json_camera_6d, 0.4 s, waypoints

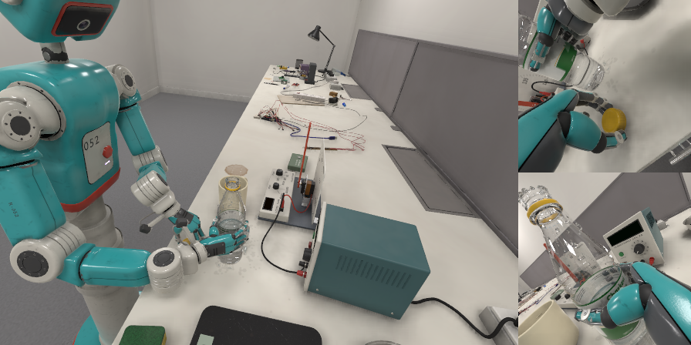R -61 109 574, 20 -48 85, 98 13 -16, 52, tips 14 0 82, 13 63 82, 3 62 83, -8 63 80, -19 69 67. L -168 170 626, -8 85 52, -99 -12 3, 28, tips 10 -9 82, 16 -47 83, 4 -48 83, -7 -26 44, -14 -26 40. Camera 493, 8 -85 -52
{"right": {"position": [-0.061, 0.109, 0.574], "rotation": [0.040, -0.868, -0.495, 0.978, 0.135, -0.158], "gripper": 0.052, "thumb": [0.014, 0.000, 0.082], "index": [0.013, 0.063, 0.082], "middle": [0.003, 0.062, 0.083], "ring": [-0.008, 0.063, 0.080], "little": [-0.019, 0.069, 0.067]}, "left": {"position": [-0.168, 0.170, 0.626], "rotation": [-0.089, 0.510, -0.856, -0.993, -0.117, 0.033], "gripper": 0.028, "thumb": [0.010, -0.009, 0.082], "index": [0.016, -0.047, 0.083], "middle": [0.004, -0.048, 0.083], "ring": [-0.007, -0.026, 0.044], "little": [-0.014, -0.026, 0.040]}}

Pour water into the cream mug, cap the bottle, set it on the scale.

{"right": {"position": [-0.061, 0.110, 0.573], "rotation": [0.041, -0.868, -0.495, 0.978, 0.135, -0.157], "gripper": 0.037, "thumb": [0.014, 0.046, 0.068], "index": [0.013, 0.036, 0.079], "middle": [0.003, 0.044, 0.080], "ring": [-0.008, 0.057, 0.080], "little": [-0.019, 0.069, 0.067]}, "left": {"position": [-0.168, 0.169, 0.626], "rotation": [-0.089, 0.510, -0.855, -0.992, -0.123, 0.030], "gripper": 0.010, "thumb": [0.012, -0.034, 0.076], "index": [0.015, -0.036, 0.080], "middle": [0.004, -0.037, 0.078], "ring": [-0.007, -0.026, 0.042], "little": [-0.013, -0.026, 0.038]}}
